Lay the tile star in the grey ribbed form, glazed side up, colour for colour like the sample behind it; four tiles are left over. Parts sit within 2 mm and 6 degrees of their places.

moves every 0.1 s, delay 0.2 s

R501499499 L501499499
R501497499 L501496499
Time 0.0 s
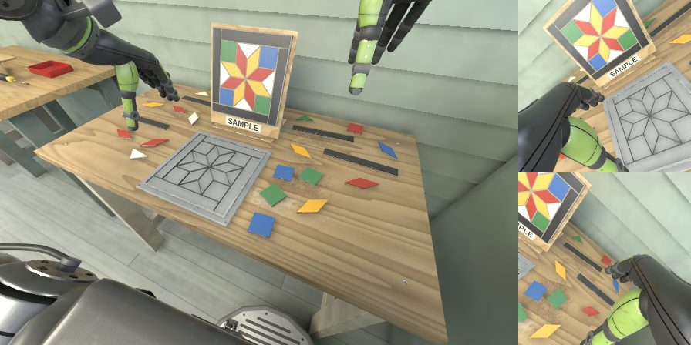C547 R531529325500600500533500594096t515488623i521606624m504606625r487607622l472604602e587502262 L446552339500600500467500406096t515512623i521394624m504394625r487393622l472396602e377524274

R501490499e499491500 L501489499e500491500
R501481499e499482500 L501481499e500483500
R501475499e499478500 L501476500e500478500
R501475499e498478500 L501475500e501478500
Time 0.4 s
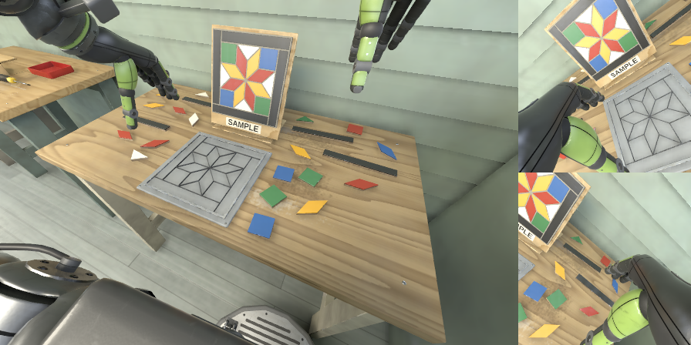C547 R531528325500600500533500594096t515488623i521606624m504606625r487607622l472604602e587503262 L446551339500600500467500406096t515512623i521394624m504394625r487393622l472396602e378525274

R501478499e499479500 L501478499e500480500
R501484499e501481501 L501483499e498483500
R501491499e502487501 L501490499e498490501
hold
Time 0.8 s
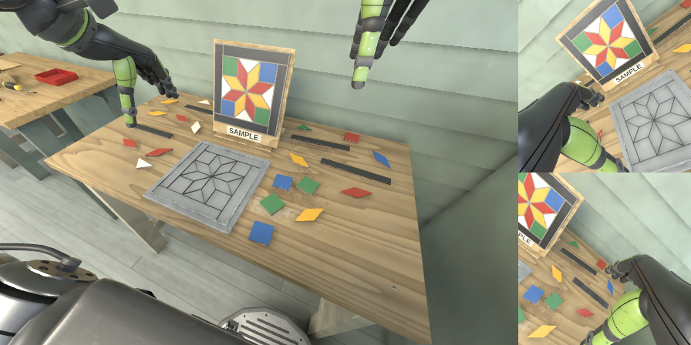C547 R531527325500600500533500594096t515488623i521606624m504606625r487607622l472604602e587503262 L446550339500600500467500406096t515512623i521394624m504394625r487393622l472396602e378524274

hold
hold
hold
hold
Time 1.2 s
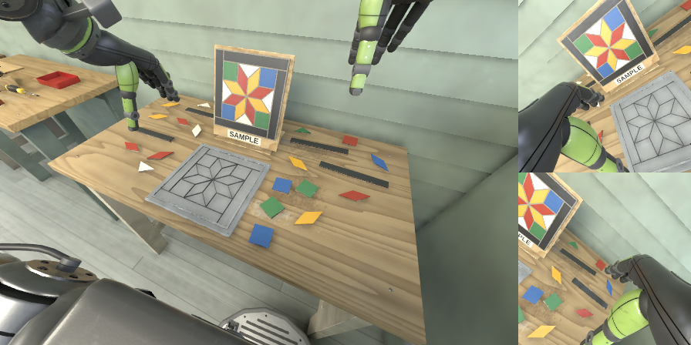C547 R531529325500600500533500594096t515488623i521606624m504606625r487607622l472604602e587502262 L446552339500600500467500406096t515512623i521394624m504394625r487393622l472396602e377524274

B500503500
B501509499
B503517498
B504524497
B505532496
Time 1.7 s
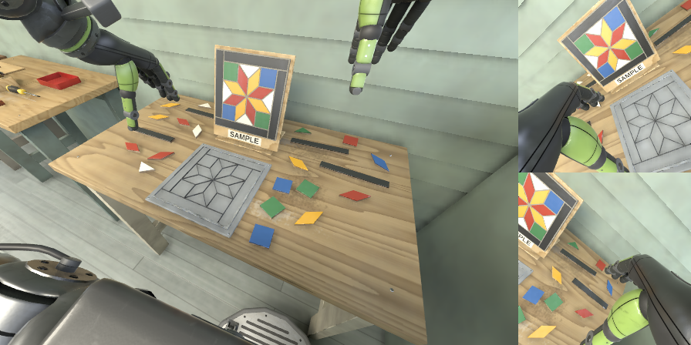C547 R531529325499600500533500594096t515488623i521606624m504606625r487607622l472604602e586502263 L446551339499600501467500406096t515512623i521394624m504394625r487393622l472396602e376525274

B506539495
B507545495
B508549494
B508553494
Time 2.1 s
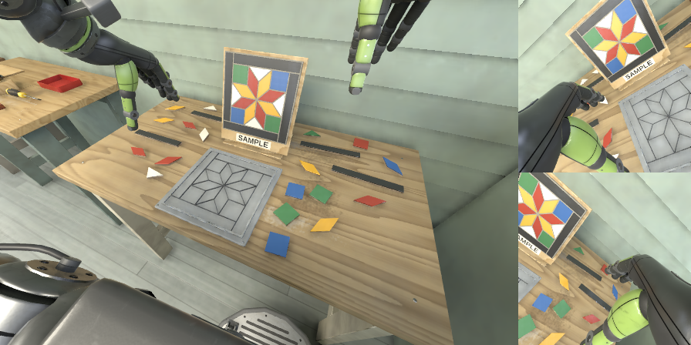C547 R531529325499600500533500594096t515488623i521606624m504606625r487607622l472604602e586502263 L446551339500600501467500406096t515512623i521394624m504394625r487393622l472396602e377525274

B508556493
B509558493
B509559493
B509558493
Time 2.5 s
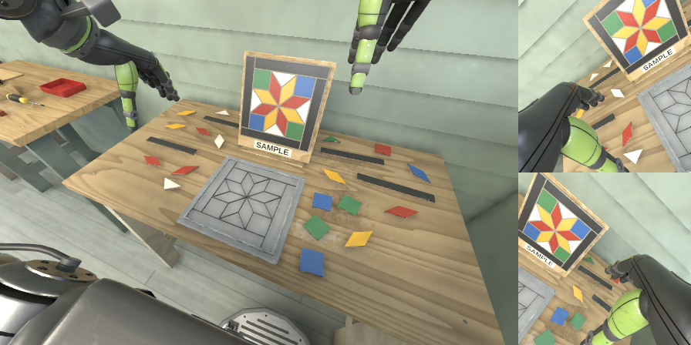C547 R531529325500600500533500594096t515488623i521606624m504606625r487607622l472604602e587502262 L446551339500600500467500406096t515512623i521394624m504394625r487393622l472396602e377525274

B509557493
B509554494
B508551494
B507547494
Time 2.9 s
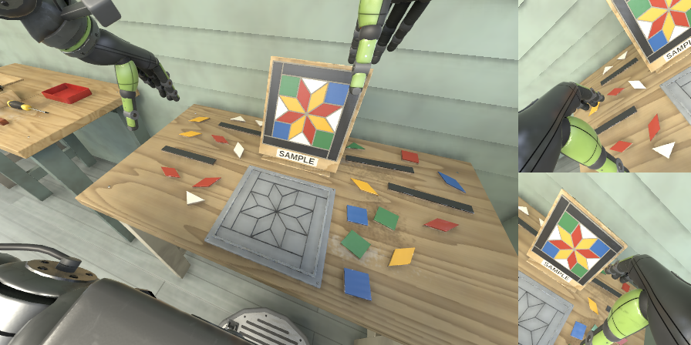C547 R531529325500600500533500594096t515488623i521606624m504606625r487607622l472604602e588502262 L446552339500600500467500406096t515512623i521394624m504394625r487393622l472396602e378524274

B506541495
B505535496
B504528497
B503520497
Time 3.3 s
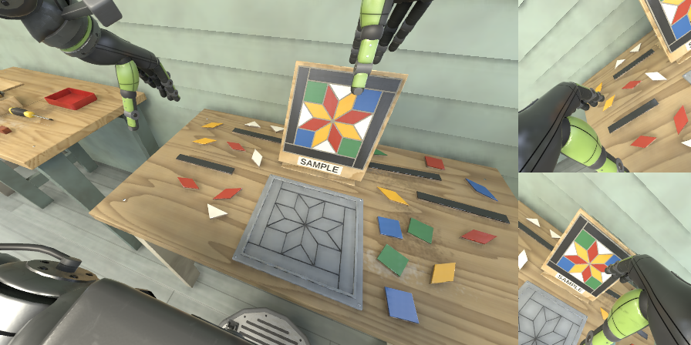C547 R532529325500600500533500594096t515488623i521606624m504606625r487607622l472604602e588502262 L447552339500600500467500406096t515512623i521394624m504394625r487393622l472396602e378524273

B502512498
hold
hold
hold
